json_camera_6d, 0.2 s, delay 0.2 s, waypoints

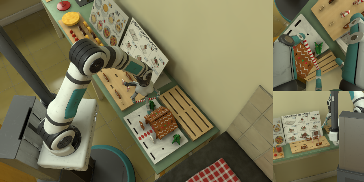R 49 29 1370, 6 50 87, 87 -45 20, 121, tips 0 -70 147, 110 -36 131, 38 53 147, -41 57 146, -106 -35 135. Base. Camera 1370, -6 -50 -86
{"arm": {"position": [0.049, 0.029, 1.370], "rotation": [-0.483, -0.746, 0.459, 0.874, -0.446, 0.196], "gripper": 0.121, "thumb": [0.000, -0.070, 0.147], "index": [0.110, -0.036, 0.131], "middle": [0.038, 0.053, 0.147], "ring": [-0.041, 0.057, 0.146], "little": [-0.106, -0.035, 0.135]}, "base": [0.000, 0.000, 0.000]}

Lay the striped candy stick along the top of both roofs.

{"arm": {"position": [0.107, 0.092, 1.310], "rotation": [-0.723, -0.573, 0.385, 0.688, -0.647, 0.328], "gripper": 0.118, "thumb": [0.000, -0.068, 0.147], "index": [0.109, -0.035, 0.133], "middle": [0.038, 0.053, 0.147], "ring": [-0.040, 0.055, 0.146], "little": [-0.111, -0.036, 0.131]}, "base": [0.001, 0.000, 0.000]}
